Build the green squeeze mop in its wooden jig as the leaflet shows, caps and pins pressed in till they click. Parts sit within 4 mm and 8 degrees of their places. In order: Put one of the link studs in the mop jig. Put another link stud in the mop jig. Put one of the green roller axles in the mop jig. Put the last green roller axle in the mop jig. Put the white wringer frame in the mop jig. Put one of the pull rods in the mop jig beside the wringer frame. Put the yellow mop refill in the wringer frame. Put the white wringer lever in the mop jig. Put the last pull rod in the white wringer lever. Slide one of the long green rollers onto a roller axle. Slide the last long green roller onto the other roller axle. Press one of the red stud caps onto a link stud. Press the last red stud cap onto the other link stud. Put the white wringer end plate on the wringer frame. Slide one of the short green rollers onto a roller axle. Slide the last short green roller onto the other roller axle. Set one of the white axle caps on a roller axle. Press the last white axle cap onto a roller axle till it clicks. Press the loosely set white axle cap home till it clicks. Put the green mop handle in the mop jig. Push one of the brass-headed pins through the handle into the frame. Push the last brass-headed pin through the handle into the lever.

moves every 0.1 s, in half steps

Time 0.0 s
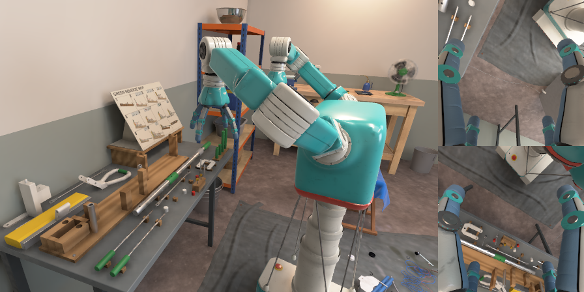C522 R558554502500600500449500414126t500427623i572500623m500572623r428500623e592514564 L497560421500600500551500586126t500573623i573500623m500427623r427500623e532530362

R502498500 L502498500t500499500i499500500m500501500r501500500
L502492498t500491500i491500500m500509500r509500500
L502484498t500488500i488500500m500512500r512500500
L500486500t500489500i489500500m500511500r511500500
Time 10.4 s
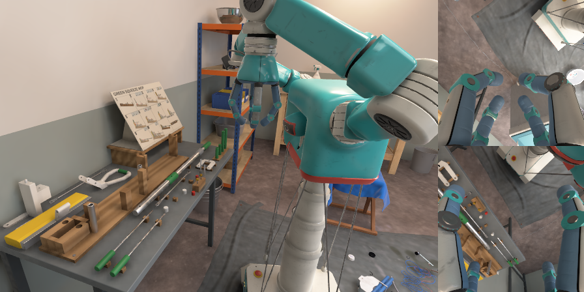C522 R533534474500600500495500400126t500427623i572500623m500572623r428500623e526512540 L518538374500600500505500600030t500522623i522500623m500479623r478500623e569518337

B500500500
hold
hold
hold
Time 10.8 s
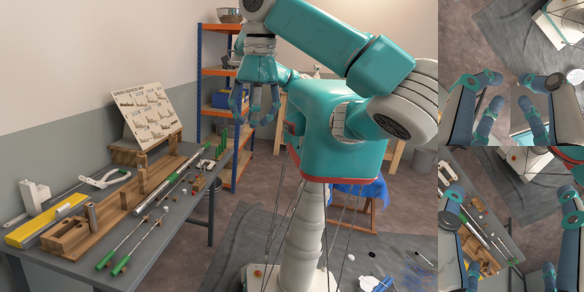C522 R533534474500600500495500400126t500427623i572500623m500572623r428500623e526512540 L517538374500600500505500600030t500522623i522500623m500479623r478500623e569518337

hold
hold
hold
hold
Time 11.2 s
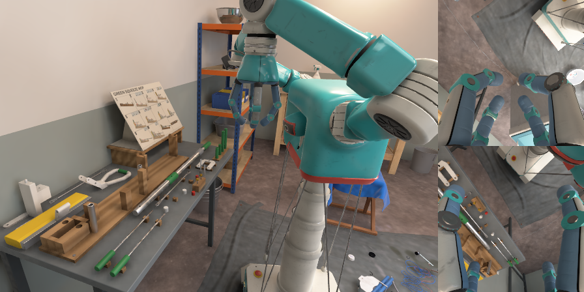C522 R533534474500600500495500400126t500427623i572500623m500572623r428500623e526512540 L518538374500600500505500600030t500522623i522500623m500479623r478500623e569518337

hold
hold
hold
hold
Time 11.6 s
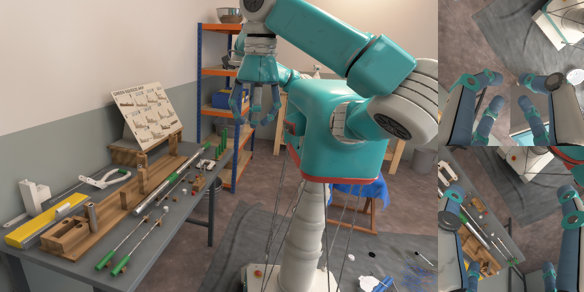C522 R533534474500600500495500400126t500427623i572500623m500572623r428500623e526512540 L518538374500600500505500600030t500522623i522500623m500479623r478500623e569518337

hold
hold
hold
B500500497
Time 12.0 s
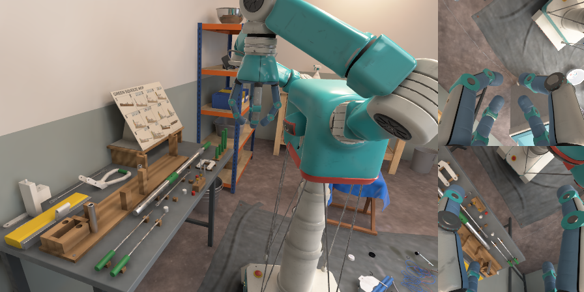C522 R533534474500600500495500400126t500427623i572500623m500572623r428500623e526512540 L518538374500600500505500600030t500522623i522500623m500479623r478500623e569518337

B500500486
B500500468
L493500503 B499500452
B499502452
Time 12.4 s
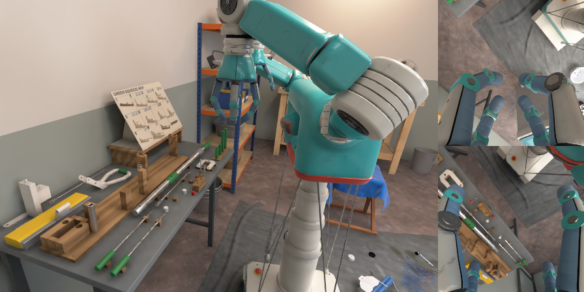C522 R532535482500600500485500401126t500427623i572500623m500572623r428500623e531512546 L506538384500600500515500599030t500522623i522500623m500479623r478500623e559518341

B500501467
R509496496 B500499488
L502496498 B500498499
B501498503
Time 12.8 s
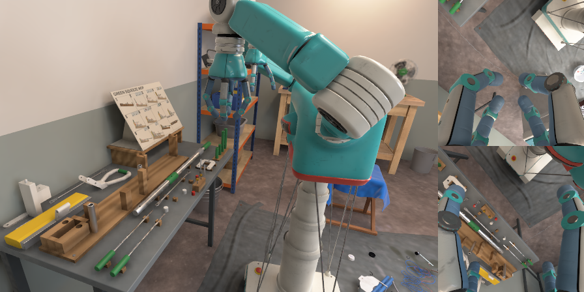C522 R533534483500600500482500402126t500427623i572500623m500572623r428500623e535511549 L504538386500600500518500598030t500522623i522500623m500479623r478500623e552518343

B501498507
B501498513
B502498517
B502498519
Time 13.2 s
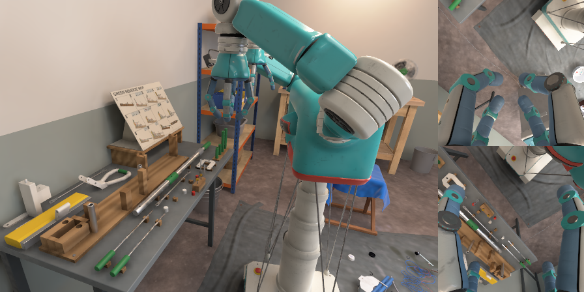C522 R532534482500600500484500401126t500427623i572500623m500572623r428500623e533511548 L506538384500600500515500599030t500522623i522500623m500479623r478500623e554518342

B502499520
B502500519
B502501518
B502501517
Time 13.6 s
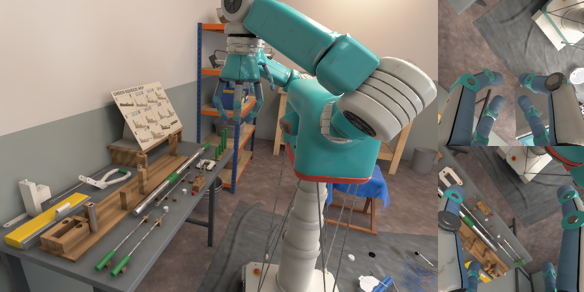C522 R531534479500600500490500401126t500427623i572500623m500572623r428500623e529511545 L510538380500600500510500599030t500522623i522500623m500479623r478500623e561518340

B502502516
B501503514
B501503512
B501504510
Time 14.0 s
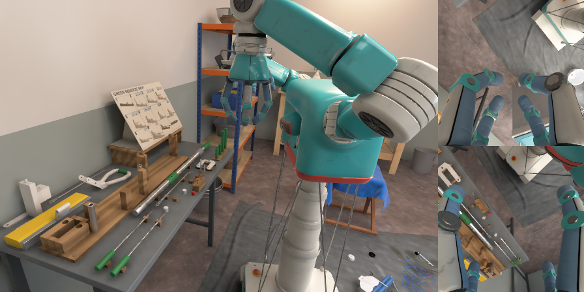C522 R532534477499600500493500400126t500427623i572500623m500572623r428500623e526511542 L514538377500600500507500600030t500522623i522500623m500479623r478500623e565518339

R496498499 B501503508
hold
hold
L496500499
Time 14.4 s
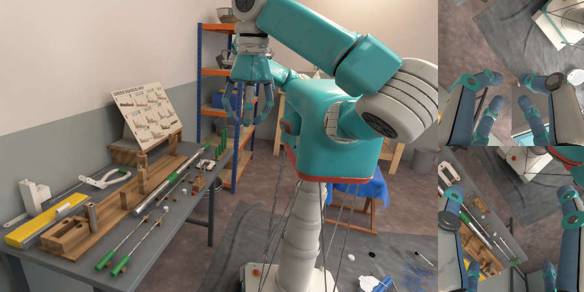C522 R531534476500600500494500400126t500427623i572500623m500572623r428500623e525511541 L514538376500600500506500600030t500522623i522500623m500479623r478500623e566518339

hold
hold
B500500500
hold
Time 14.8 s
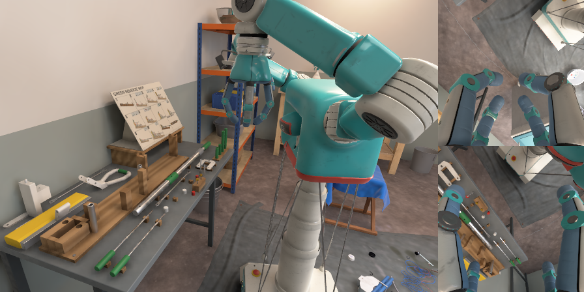C522 R531534476500600500494500400126t500427623i572500623m500572623r428500623e525511541 L514538376500600500506500600030t500522623i522500623m500479623r478500623e566518339

hold
hold
hold
hold
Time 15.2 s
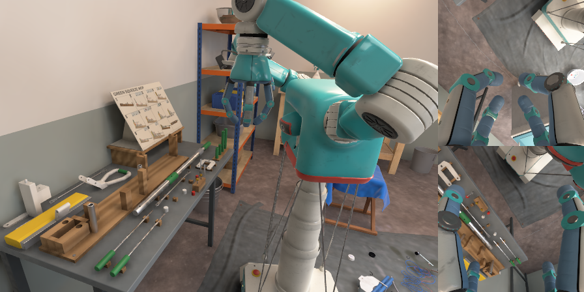C522 R531534476500600500494500400126t500427623i572500623m500572623r428500623e525511541 L514538376500600500506500600030t500522623i522500623m500479623r478500623e566518339

hold
hold
hold
hold
